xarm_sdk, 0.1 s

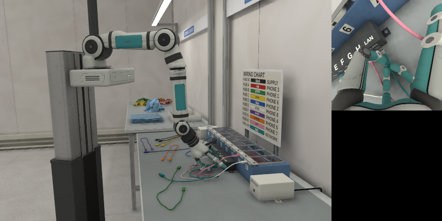R 618 56 875, 56 23 -79, -73 -31 -61, 14, tips 0 -14 132, 113 -37 129, 9 13 133, -9 12 133, -111 -36 131. Base. Camera 767 -1270 1366, -27 95 -16, 96 27 -3
arm.set_servo_cartesian([618.1, 55.6, 875.2, -142.5, -0.1, -67.4])
arm.set_gripper_position(77)
arm.move_thumb(0.0, -14.4, 132.3)
arm.move_index(113.1, -37.0, 128.9)
arm.move_middle(9.3, 12.5, 133.0)
arm.move_ring(-9.3, 12.2, 132.9)
arm.move_little(-111.4, -36.2, 130.6)
base.move(0.0, 0.0, 0.0)

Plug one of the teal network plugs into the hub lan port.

arm.set_servo_cartesian([618.1, 56.0, 874.7, -142.2, 0.1, -67.2])
arm.set_gripper_position(69)
arm.move_thumb(0.0, -13.5, 131.4)
arm.move_index(112.3, -36.5, 129.8)
arm.move_middle(7.8, 10.5, 131.5)
arm.move_ring(-7.9, 11.7, 131.9)
arm.move_little(-111.8, -36.5, 129.6)
base.move(0.0, -0.1, 0.0)
